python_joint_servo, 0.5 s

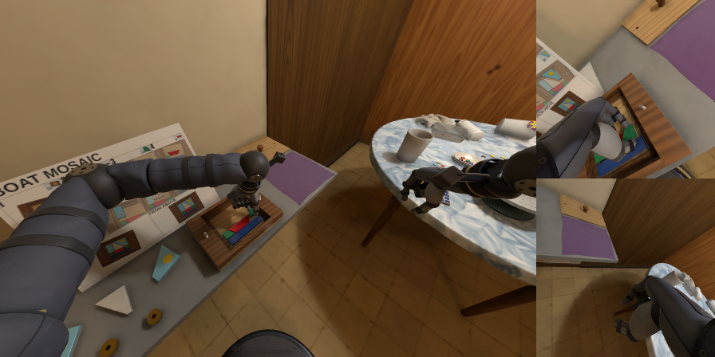R joints 108 94 -93 133 75 -73 42, 417 -358 174, 0 0 -100, 100 0 0, 15, tips 15 26 124, 15 68 125, 7 44 74, -10 40 66, -21 39 59. L joints 84 22 -90 103 67 -100 123, 494 51 47, -21 -20 -96, -69 -66 29, 11, tips 15 -29 124, 16 -65 125, 7 -45 63, -10 -43 56, -22 -42 51. Torso joints 605. Base. Camera 133 -1 522, 73 0 -68, -1 -100 0
right.servo_j([1.877, 1.635, -1.620, 2.330, 1.309, -1.277, 0.728])
right.gripper.move(0.015)
right.move_thumb(0.015, 0.026, 0.124)
right.move_index(0.015, 0.068, 0.125)
right.move_middle(0.007, 0.044, 0.074)
right.move_ring(-0.010, 0.040, 0.066)
right.move_little(-0.021, 0.039, 0.059)
left.servo_j([1.462, 0.392, -1.568, 1.792, 1.174, -1.753, 2.141])
left.gripper.move(0.011)
left.move_thumb(0.015, -0.029, 0.124)
left.move_index(0.016, -0.065, 0.125)
left.move_middle(0.007, -0.045, 0.063)
left.move_ring(-0.010, -0.043, 0.056)
left.move_little(-0.022, -0.042, 0.051)
torso.move(0.605)
base.move(0.000, 0.000, 0.000)

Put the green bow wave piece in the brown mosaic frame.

right.move_index(0.015, 0.067, 0.125)
right.move_middle(0.006, 0.044, 0.074)
left.servo_j([1.449, 0.390, -1.575, 1.785, 1.161, -1.743, 2.140])
left.gripper.move(0.000)
left.move_thumb(0.016, -0.040, 0.121)
left.move_index(0.017, -0.054, 0.122)
